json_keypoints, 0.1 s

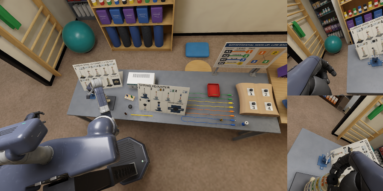R 521 -77 280, 0 -1 -100, 69 72 -1, 20, tips 14 29 124, 24 64 125, 6 63 125, -10 40 60, -21 40 54. L 423 332 344, 17 -26 -95, -98 0 -17, 30, tips 15 -16 124, 15 -78 125, 7 -43 74, -10 -40 66, -21 -39 59. Base. Camera -120 -440 1305, 42 0 -91, -30 -94 -14
{"right": {"points": [521.7, -76.1, 400.0, 507.3, -91.4, 280.2, 535.0, -62.4, 279.9], "thumb": [13.9, 28.7, 124.2], "index": [24.2, 64.3, 125.1], "middle": [5.8, 63.4, 124.7], "ring": [-9.6, 40.1, 60.2], "little": [-20.8, 39.9, 54.3]}, "left": {"points": [402.4, 363.5, 457.7, 398.0, 332.3, 339.2, 447.2, 332.3, 347.9], "thumb": [15.4, -15.6, 124.2], "index": [15.2, -77.8, 125.2], "middle": [6.6, -43.3, 74.3], "ring": [-9.6, -40.1, 65.7], "little": [-21.2, -38.7, 59.2]}, "base": [0.0, 0.0, 0.000]}

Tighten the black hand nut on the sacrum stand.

{"right": {"points": [522.2, -74.8, 400.5, 509.1, -79.8, 280.7, 533.2, -71.1, 280.4], "thumb": [17.0, 45.3, 119.3], "index": [23.0, 56.4, 123.0], "middle": [5.8, 56.4, 121.7], "ring": [-9.6, 41.1, 57.2], "little": [-20.8, 39.9, 52.3]}, "left": {"points": [402.8, 363.5, 457.5, 398.2, 332.3, 339.0, 447.8, 332.4, 347.8], "thumb": [15.5, -15.5, 124.1], "middle": [6.6, -43.3, 74.4], "ring": [-9.7, -40.0, 65.7], "little": [-21.0, -38.8, 59.1]}, "base": [0.0, -0.2, 0.000]}
